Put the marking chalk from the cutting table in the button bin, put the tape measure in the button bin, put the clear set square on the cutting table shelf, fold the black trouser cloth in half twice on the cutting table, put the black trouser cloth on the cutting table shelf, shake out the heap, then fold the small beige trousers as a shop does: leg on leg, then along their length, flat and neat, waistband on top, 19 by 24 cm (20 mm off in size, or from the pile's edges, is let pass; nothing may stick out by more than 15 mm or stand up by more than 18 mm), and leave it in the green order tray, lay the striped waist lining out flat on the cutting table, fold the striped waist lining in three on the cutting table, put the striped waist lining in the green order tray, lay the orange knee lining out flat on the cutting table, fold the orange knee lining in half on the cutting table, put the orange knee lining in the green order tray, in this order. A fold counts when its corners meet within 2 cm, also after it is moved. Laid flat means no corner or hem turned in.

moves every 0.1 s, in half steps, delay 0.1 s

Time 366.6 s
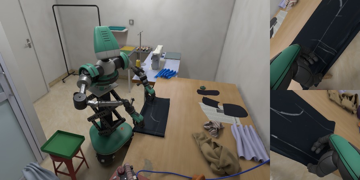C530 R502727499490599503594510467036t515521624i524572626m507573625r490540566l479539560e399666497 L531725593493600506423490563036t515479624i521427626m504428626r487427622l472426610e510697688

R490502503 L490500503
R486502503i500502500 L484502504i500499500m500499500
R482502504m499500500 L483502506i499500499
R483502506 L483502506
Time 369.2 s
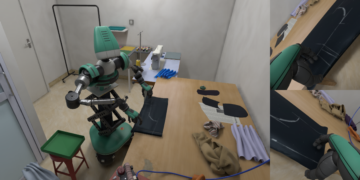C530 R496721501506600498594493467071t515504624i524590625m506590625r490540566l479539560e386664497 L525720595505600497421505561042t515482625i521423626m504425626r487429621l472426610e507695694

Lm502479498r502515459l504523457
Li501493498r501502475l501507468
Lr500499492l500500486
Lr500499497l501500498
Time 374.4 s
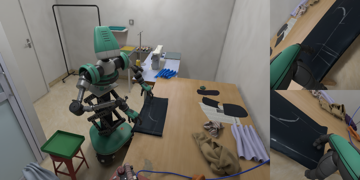C530 R496721501506600498594493467071t515504624i524590625m506590625r490540566l479539560e386689507 L525720595505600497421505561096t515512623i523394624m506394625r490460566l478461560e507695694

hold
hold
R498500498 L502500498 B499500501
R497500494500502500500 L503500492 B498500503
R495500490500504500500 L503498488500502500500 B496499506
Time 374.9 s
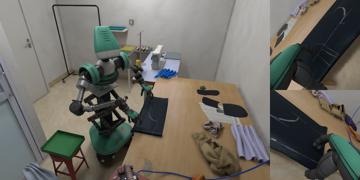C530 R496721501506600498594493468071t515504624i524590625m506590625r490540566l479539560e386690507 L525720595504600497421505561096t515512623i523394624m506394625r490460566l478461560e507695694

R492498485500504500500 L504498481500504500500 B495499509
R490498481500504498500 L505500475498506500500 B493499512
R490500477500506498500 L509498471498506500500 B492498515
R489500475500506500500 L511498469500506500500 B491498517
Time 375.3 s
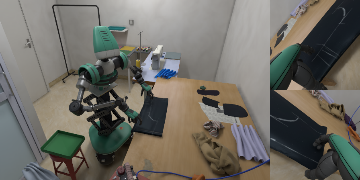C530 R496721501507600498594493467071t515504624i524590625m506590625r490540566l479539560e385689507 L525720594504600497421505561096t515512623i523394624m506394625r490460566l478461560e504697693

R487498471500508500500 L510498463500508498500 B490498518
R486498467500508500500 L512500459500508498500 B488498520
R484500467500508500500 L514500458500508500500 B487497522
R482500466500510500500 L513498456500508500500 B487497523
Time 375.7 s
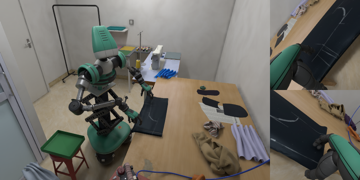C530 R496721501507600498594493467071t515504624i524590625m506590625r490540566l479539560e385688507 L525720594505600497421506561096t515512623i523394624m506394625r490460566l478461560e499700692

R484500463500510500500 L513498452498510500500 B487497523
R486498461500510500500 L515500452498510500500 B487497523
R484498463498510500500 L513500454500510500500 B487497523
R482500466498508500500 L513498454500510498500 B487497523
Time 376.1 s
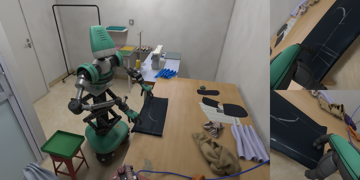C530 R495721501507600498594493467071t515504624i524590625m506590625r490540566l479539560e385686507 L525720594504600497421505561096t515512623i523394624m506394625r490460566l478461560e492702691

R484500465500508500500 L513498456500508498500 B487497522
R486500467500508500500 L512498459498508500500 B487498521
R487498469500508500500 L510500461498508500500 B489498520
R487500473500508500500 L511500467500508500500 B490498518
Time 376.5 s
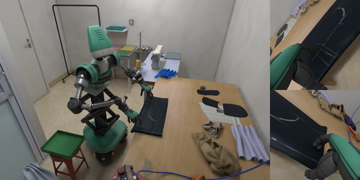C530 R495721501507600498594493467071t515504624i524590625m506590625r490540566l479539560e384683506 L524720595504600497421505561096t515512623i523394624m506394625r490460566l478461559e485703689

R492500477500506500500 L511500469500506500500 B491498516
R492500479500504500500 L509500473500504500500 B492499513
R492498483500504500500 L506498479500504498500 B494499510
R495500488 L504500485 B496499508
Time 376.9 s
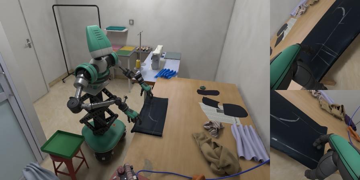C530 R495721501507600498594493467071t515504624i524590625m506590625r490540566l479539560e384682506 L524720595504600497421505561096t515512623i523394624m506394625r490460566l478461559e480703688

R497500492500502500500 L505500491498502500500 B497499505
R500500496 L504500496
L500500500500500500500
hold
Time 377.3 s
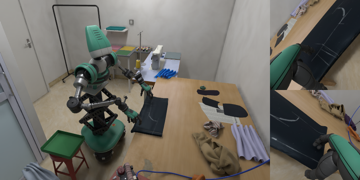C530 R495721501507600498594493467071t515504624i524590625m506590625r490540566l479539560e383681505 L524720595505600497421506561096t515512623i523394624m506394625r490460566l478461559e479703688

hold
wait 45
Lt500498501i500501501m500501500
R496502500498500496500 L498502500498498496500t500488501i500510501m500507500
R494504503497500490500 L494504503493496491500t500484501i500515501m500512500
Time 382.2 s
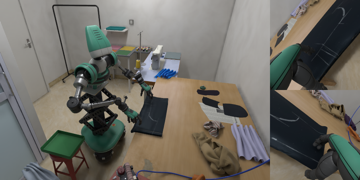C530 R495721501507600498594492467071t515504624i524590625m506590625r490540566l479539560e383681505 L524720595505600497421506560096t515511623i524395624m506394625r490460566l478461559e479703688

R490508503496500482500 L488506505490494485500m500513500
R488510505494498479500 L485508508488494481500t500496500i500503499m500506500
R486512505492498477500 L485510508486494479500t500499500i500502500m500505500
R486512505492498477500 L487512507486492477500m500504500
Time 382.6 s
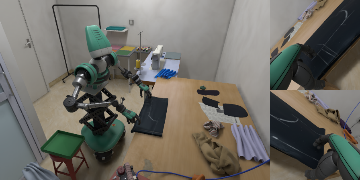C530 R493723501520598494593479469071t515504624i524590625m506590625r490540566l479539560e377679505 L523722596517598489420520556074t515497624i523408625m506407625r490460566l478461559e474705692

R487512507494498477500 L486512505486492477500
R489512507494498477500 L486512505488492479500
R488512505492498477500 L486512505488492479500
R488514505492498477500 L486512505486492479500
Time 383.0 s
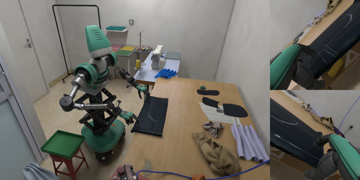C530 R491725503537592488588461472071t515504624i524590625m506590625r490540566l479539560e369678507 L521724597533593481421538548071t515497624i523410625m506410625r490460566l478461559e466709698

R488514503494498477500 L486512505486494477500
R488516503494500477500 L488514505488496477500
R490516501491500475500 L490516501488498477500
R492518501491500475500 L492518501488500477500e467508514
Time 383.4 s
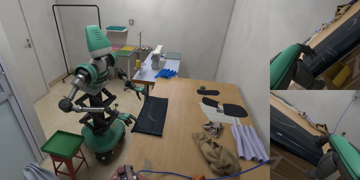C530 R490728504552584484580445475071t515504624i524590625m506590625r490540566l479539560e361689516 L519726597548584473427555541071t515497624i523410625m506410625r490460566l478461559e458712702

R492518501493500475500 L492518501488500477500e469508511
R492520501493502475500 L492518499488500477500e466510506
R494518501491502475500 L492518499488500477500e464510500
R494518501491500475500 L492518499487500475500e468510497
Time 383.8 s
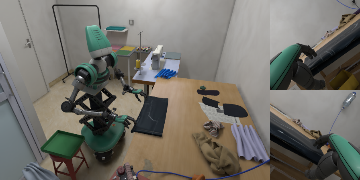C530 R489731504567571479568430479071t515504624i524590625m506590625r490540566l479539560e358704532 L517730597561572466437570535071t515497624i523410625m506411625r490460566l478461559e450714705

R494518503493500475500 L494518499488500477500
R498518500494500479500 L498518498490500479500
R510510497497500486500 L510510495493500487500
R523504494 L521502492
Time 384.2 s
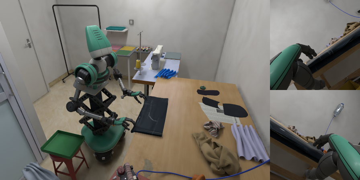C530 R489734504578558476556419483071t515504624i524590625m506590625r490540566l479539560e360714549 L517733596571558460449581529071t515497624i523410625m506411625r490460566l478461559e445716704

R529502491 L529498489
R529500489 L529498491
R527498489 L529498491
R525494491 L527496493
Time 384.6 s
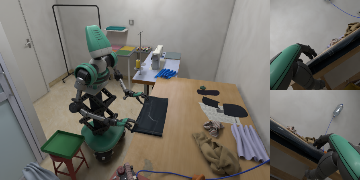C530 R495735502579557476555418483071t515504624i524590625m506590625r490540566l479539560e366716548 L523733594571557460450582528071t515497624i523410625m506411625r490460566l478461559e447717701

R516486496 L517486494
R506476499 L506476497
R500474500 L500474500
R498480500 L498482502
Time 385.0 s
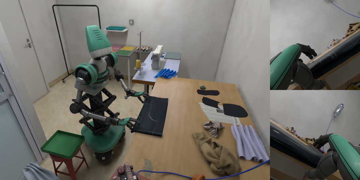C530 R498731501578557476555418483071t515504624i524590625m506590625r490540566l479539560e369716546 L526730593571557460450582528071t515497624i523410625m506411625r490460566l478461559e449717699

L500490500
L500496500
hold
hold
R500502500 L500504500
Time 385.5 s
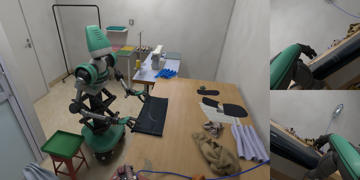C530 R498730501578557476555418483071t515504624i524590625m506590625r490540566l479539560e368715544 L526728593571557460450582528071t515497624i523410625m506411625r490460566l478461559e449716700

R500504500 L500508500
R502508500 L500512500
R504510500 L502514500
R508506497 L508510497
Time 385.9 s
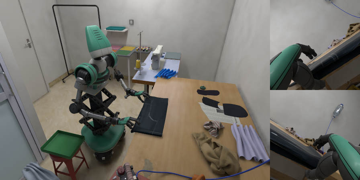C530 R498731501578557476555418483071t515504624i524590625m506590625r490540566l479539560e368715545 L526730593571557460450582528071t515497624i523410625m506411625r490460566l478461559e449717699

R514502495 L514502495
R517498494 L517500494
R517498494 L517498494
R515498494 L516498496
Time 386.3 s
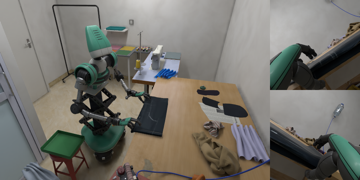C530 R500732500578557476555418483071t515504624i524590625m506590625r490540566l479539560e371716544 L528731592572557460450582528071t515497624i523410625m506411625r490460566l478461559e450717698

R512494497 L512494497
R506490499 L506488497
R502484500 L502482500
R500482500 L500480500
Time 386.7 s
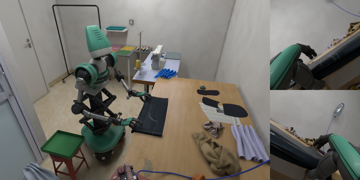C530 R503731499578557476555418483071t515504624i524590625m506590625r490540566l479539560e373716543 L531730591571557460450582528071t515497624i523410625m506411625r490460566l478461559e451717696

R500482500 L500482500
R500482502 L500482500e509494505
R500484500 L500482500
R500486500 L500484500
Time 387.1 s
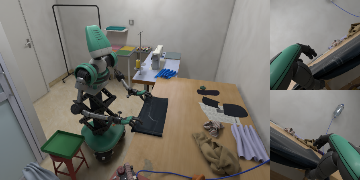C530 R503727499578557476555418483071t515504624i524590625m506590625r490540566l479539560e372715541 L531726591571557460450582528071t515497624i523410625m506411625r490460566l478461559e452716697

R500490500 L500488502
R500494500
hold
L500500500
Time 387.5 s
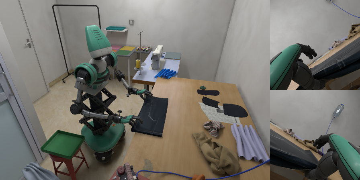C530 R503725499578557476555418483071t515504624i524590625m506590625r490540566l479539560e372714540 L531723591571557460450582528071t515497624i523410625m506411625r490460566l478461559e453716697

hold
Rt500505500i500497500m500497500 Lt500496500i500503500m500503500
R498500500t500507500i500494500m500495500 L498500500t500494500i500505500m500505500
R496502502m500495500 L496502500t500494500i500505500m500505500
R494502503t500506500i500494500m500495500 L494502503t500494500i500505500m500505500
R494504503t500505500i500494500m500495500 L494504503t500495500i500505500m500505500
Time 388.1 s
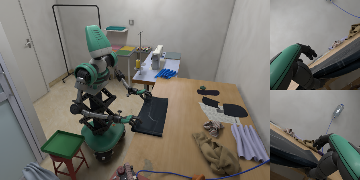C530 R503725499578557476555418483061t515509624i524585625m506586625r490540566l479539560e372714540 L531724591571557460450582528062t515492624i523414625m506415625r490460566l478461559e453716697

R494504503m500495500 L496504502t500495500i500505500m500505500
R496504500t500504500i500495500m500495500 L496504500t500496500i500505500m500505500
R496502500t500504500i500495500m500495500 L494504501t500496500i500505500m500505500
R494502503t500504500i500495500m500495500 L494504503t500496500i500505500m500505500
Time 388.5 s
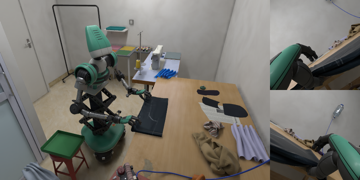C530 R502726500578557476555418483051t515514624i524580625m506581625r490540566l479539560e371714541 L530724592571557460450582528052t515487624i523420625m506420625r490460566l478461559e452716698

R494502503t500504500i500495500m500495500 L496502502t500496500i500505500m500505500
R496502502t500504500i500495500m500495500 L496502502t500496500i500505500m500505500
R496504500i500495500m500495500 L496502500t500496500i500505500m500505500
R494504501t500504500i500495500m500495500 L496502500t500496500i500505500m500505500
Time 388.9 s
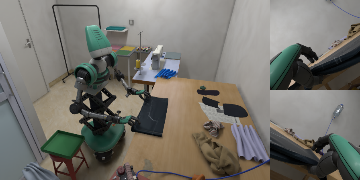C530 R501727500578557476555418483041t515518624i524574625m506574625r490540566l479539560e370714542 L529725592571557460450582528042t515483624i523426625m506426625r490460566l478461559e451716698

R494504501t500504500i500495500m500495500 L494502503t500496500i500505500m500505500
R494502503i500495500m500495500 L494504503t500496500i500505500m500505500
R496502502t499504500i500495500m500495500 L496504502t500496500i500505500m500505500
R496504502t499504500i500495500m500495500 L496504500t500496500i500505500m500505500
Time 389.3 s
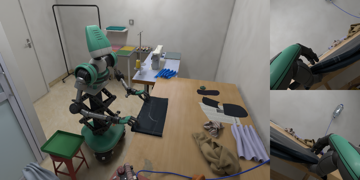C530 R499728500578557476555418483029t516523624i524567625m506567625r490540566l479539560e369715543 L528726593571557460450582528030t515478624i523433625m506433625r490460566l478461559e451716699

R496504500t500504500i500495500m500495500 L494504501t500496500i500505500m500505500
R494504501t500504500i500495500m500495500 Lt500496500i500505500m500505500
R494502503t500505500i500495500m500495500 L496502502t500496500i500505500m500505500
R496502502t500505500i500495500m500495500 L496502502t500495500i500505500m500505500
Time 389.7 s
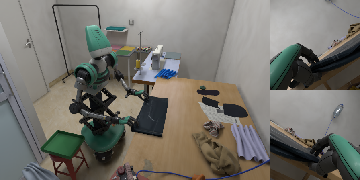C530 R499728500578557476555418483020t515526624i524561625m506562626r490540566l479539560e369715543 L527727593571557460450582528021t515474624i523438625m506438625r490460566l478461559e450716699

R496504502t500505500i500495500m500495500 L494504503t500495500i500505500m500505500
R494504501t500505500i499495500m500494500 Lt500495500i500506500m500505500
R496502500t500505500i499494500m500494500 L496502500t500495500i500506500m500505500
Rt500505500i500494500m500494500 L498500500t500495500i500506500m500505500
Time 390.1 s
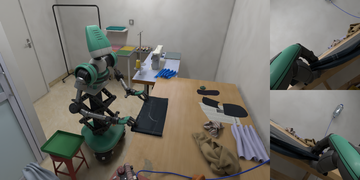C530 R498729501578557476555418483009t515532624i524555626m506556626r490540566l479539560e368715544 L526728593571557460450582528009t515469624i523444626m506444625r490460566l478461559e449716700

Rt500505500i500494499m500494499 Lt500495500i500507499m500505500
Rt500506500i500494498m500494499 Lt500494499m500506499
Rt500504499i499497499m500497498 Lt500492499m500506499
Rt501516495i497492497m499492496r500500499l500500499 Lt501489497i498505498m500505497
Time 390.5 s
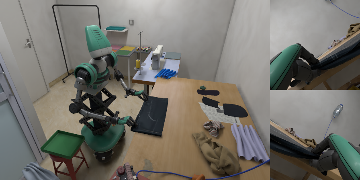C530 R497729501578557476555418483002t515534626i525550626m507551627r490540566l479539560e368715544 L526728593572557460450582528003t515467625i524450626m506448627r490460566l478461559e449716700

Rt503528489i495486494m498486492r500500497l500500497 Lt502477492i496510496m499510494r500500498l501499498
Rt504535484i494482492m497482490l501500497 Lt504466485i495516493m498516490r500500497
Rr500500497 Lt504464483i495517492m497517490r500500497l501499497
Rr500500497l501501498 Lr500500497
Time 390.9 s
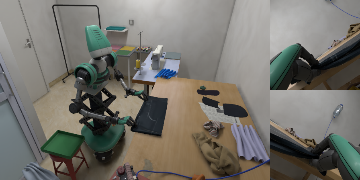C530 R497729501578557476555418483000t515535625i526548625m507551626r490540564l479539557e368715544 L526728593572557460450582528001t514466625i522451625m507449626r490460564l479460558e449716700

Ri494484492l500500498 Lt505465484i496517492r500500497l500500498
Rr500500497l500500498 Lr500500497l500500498
Rr500500497l500500498 Lr500500497l500500498
Rl500501498 Lt504465484r500500497l500499498
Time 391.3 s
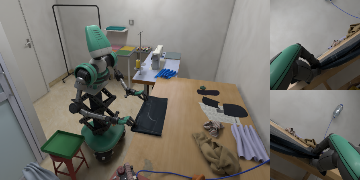C530 R497729501578557476555418483000t515535625i525549625m508551627r490540560l479540555e368715544 L526727593572557460450582528000t515465625i525451625m507449626r490460561l479460555e449716700

Rr500501497l500501498 Ll500499498
R502498500l500501498 L502500500r500499498l500499498
R502486500 L502488500l500499498
R502470500500500502500r499501499l500501499 L502472500502500502500r500499498
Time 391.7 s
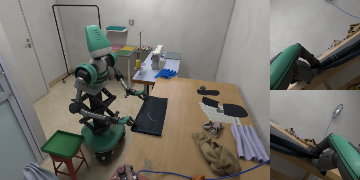C530 R497729501578557476555418483000t515535625i525549625m508551627r490541557l479541552e368715544 L526727593572557460450582528000t515465625i525452625m507449626r490460558l478459552e449716700

R504452500500500504500l500501499 L504452500502500504500r499499499
R504438500500500504500r499501499 L506438499m497517490e524490503
R504430502500500504500r500502499 L506432499502500504500r499498499e530488503
R504430502500500504500 L504430500502500504500e530488499
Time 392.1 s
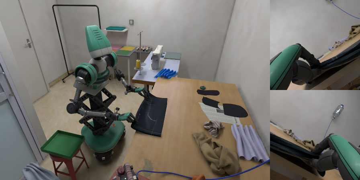C530 R498718501577560476557420482000t515535625i525548625m508551627r490542556l478542551e366711538 L527717593570559461448581529000t515465625i525452625m507450626r490459557l478458551e452715700

R504430500500500504500e494454440 L504430498502500504500e530490495
R502430500502500504500 L502430498502498504500e531490493
R500430500502500504500 L500430500502498504500e531490489
R498430500500498504500 L498430500500498504500e531490487
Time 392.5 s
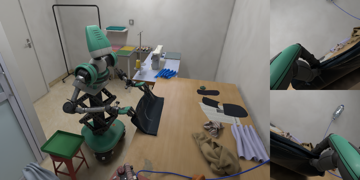C530 R499704501575562477559422481000t515535625i525548625m508551627r490543556l478542551e364702526 L527702592569562462446578530000t515465625i525452625m506450626r490457556l478458551e459713699

R498430500500498504500 L498430500500498504500
R496430500500500504500 L498430500502498504500
R496430500501500506500 L498430498502496504500
R494434501503500506500 L494434499502496504500
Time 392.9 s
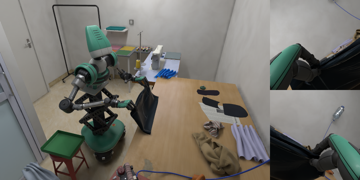C530 R498691500573564477561423481000t515535625i525548625m508551627r490543556l478542551e364689515 L527690593567565464443576530000t515465625i525452625m506450626r490457556l478458551e465711695

R484448504 L484448504502496504500
R471468509500500502500 L471466509e511496489
R456490517 L455490515500496502500e492504501
R448510520 L448510520500494500500e475512513
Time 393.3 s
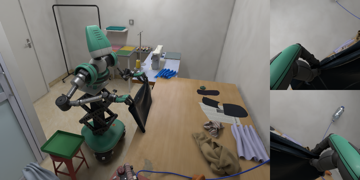C530 R495680501571567478564425480000t515535625i525548625m508551627r490543556l478542551e361680511 L523679593566567466440574530000t515465625i525452625m506450626r490457556l478458551e469710690

R463536516 L462534520500498500500e468508536
R485554514500500498500 L486556520500504498500e466500558
R500564516500500498500 L500566518500508498500e467494566
R502566518500500498500 L504568518498508498500e469490564
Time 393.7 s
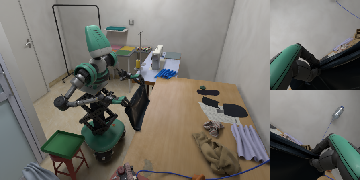C530 R487687505572566478563425480000t515535625i525548625m508551627r490543556l478542551e353686518 L516685597567566467441575530000t515465625i525452625m506450626r490457556l478458551e463711697

R502566518498500498500 L502564518498508498500
R500564518498500496500 L498566520500508498500
R500566516 L500566520500508498500
R502566516500500498500 L502566518498508498500
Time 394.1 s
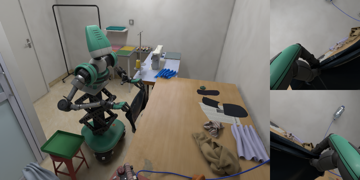C530 R488703510573564477562423481000t515535625i525548625m508551627r490543556l478542551e353698529 L516701601566565462444576533000t515465625i525452625m506450626r490457556l478458551e457709709

R504564516500498498500 L504566518498508498500
R504564516500498498500 L504566518500508498500e481488528
R504564516500498498500 L506564519500506498500e484490524
R504566516500498498500 L506564519498506498500e482494516
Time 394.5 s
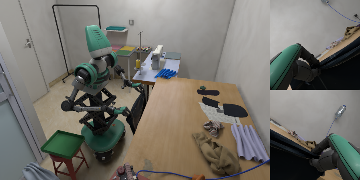C530 R489717513574563478561423482000t515535625i525548625m508551627r490543556l478542551e355706540 L517715605564563457447577535000t515465625i525452625m506450626r490457556l478458551e451706717

R506566515500498498500 L506566517498508498500
R506562515500498498500 L504564518500508498500
R503550512500498498500 L501552514
R501536508 L503536510500504500500
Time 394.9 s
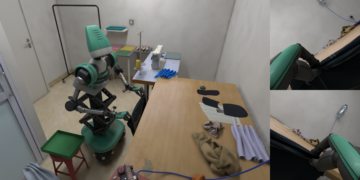C530 R490729516576562479560422483000t515535625i525548625m508551627r490543556l478542551e358713550 L518727608563562454450578537000t515465625i525452625m506450626r490457556l478458551e447706719

R500518504500498500500 L503518506
R500506502
hold
hold
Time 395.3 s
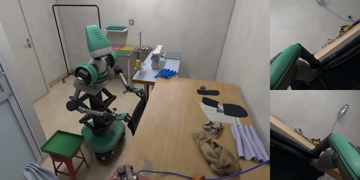C530 R490734518576562480560421484000t515535625i525548625m508551627r490543556l478542551e359714553 L519732610562562453450578538000t515465625i525452625m506450626r490457556l478458551e446706720

hold
hold
hold
hold
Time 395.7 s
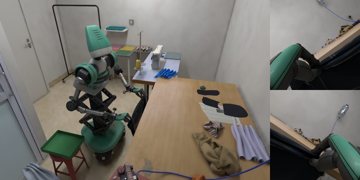C530 R490734518576562480560421484000t515535625i525548625m508551627r490543556l478542551e359714553 L519732610562562453450578538000t515465625i525452625m506450626r490457556l478458551e446706720

hold
hold
L500498500
hold
hold
